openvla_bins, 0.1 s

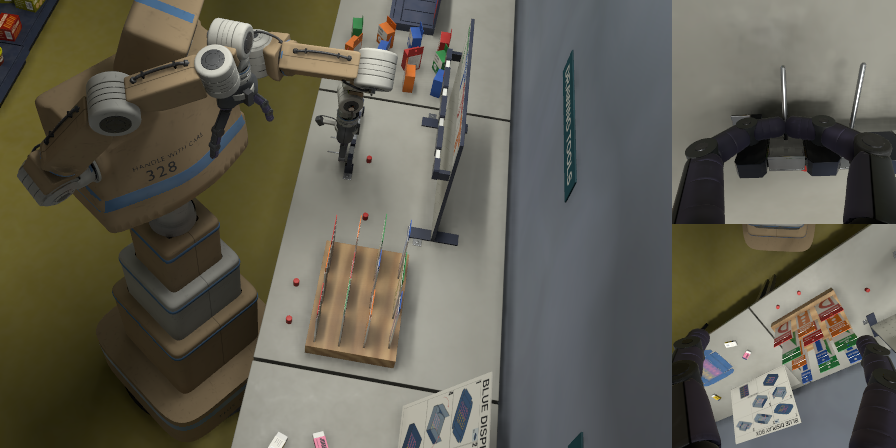R -190 -184 1570, -1 63 78, 71 -55 45, 126, tips 0 -74 146, 0 74 147. L 20 -197 2212, -7 57 82, 16 -80 57, 0, tips 0 8 129, 0 -6 130. Base. Camera 1729, 7 -57 -82

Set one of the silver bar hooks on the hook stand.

128 128 128 128 128 128 255 128 128 128 128 128 128 128 126 125 128 128 128 0 128 128 128 128 128 128 128 128 128
